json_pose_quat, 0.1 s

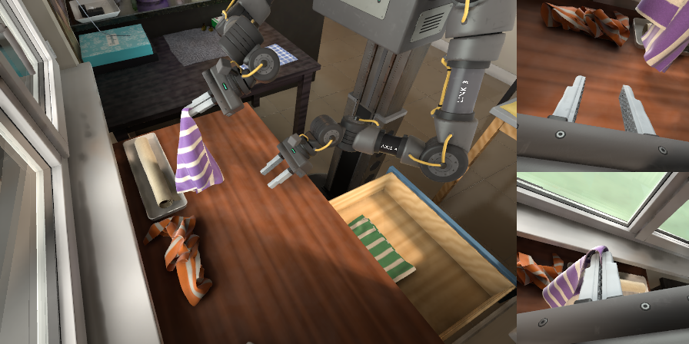R 641 22 1172, 88 -23 -42, 6 -81 58, 2. L 491 151 957, 81 -11 -58, -14 -99 0, 44. Camera 783 602 1606, -32 -57 -76, -86 51 -1
{"right": {"position": [0.641, 0.022, 1.172], "rotation": [0.248, 0.823, 0.182, 0.478], "gripper": 0.002}, "left": {"position": [0.491, 0.151, 0.957], "rotation": [0.030, 0.885, -0.062, 0.460], "gripper": 0.044}}

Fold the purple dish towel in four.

{"right": {"position": [0.640, 0.023, 1.174], "rotation": [0.289, 0.804, 0.251, 0.456], "gripper": 0.000}}
